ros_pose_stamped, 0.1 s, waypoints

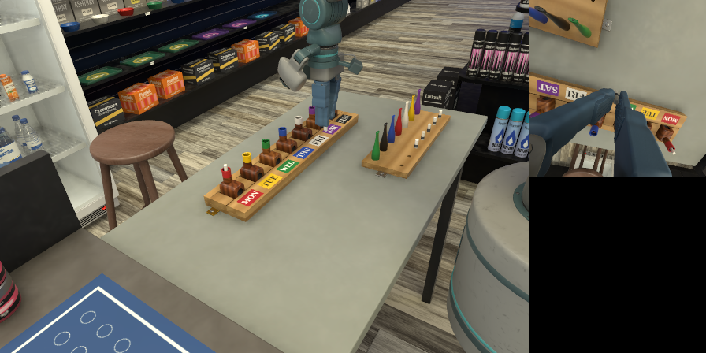R 541 47 150, -1 2 -100, -28 96 2, 7. Base. Camera -75 642 559, 69 -47 -55, -60 -80 -8
pose: {position: {x: 0.5409, y: 0.0474, z: 0.1503}, orientation: {x: 0.143, y: -0.990, z: -0.010, w: 0.006}}
gripper: {position: 0.0071}
base: {forward: 0.0000, left: 0.0000, turn_left: 0.000}

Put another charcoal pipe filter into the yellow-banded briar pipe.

pose: {position: {x: 0.5686, y: 0.0959, z: 0.1480}, orientation: {x: 0.146, y: -0.989, z: -0.002, w: 0.000}}
gripper: {position: 0.0003}
base: {forward: 0.0006, left: 0.0000, turn_left: 0.000}
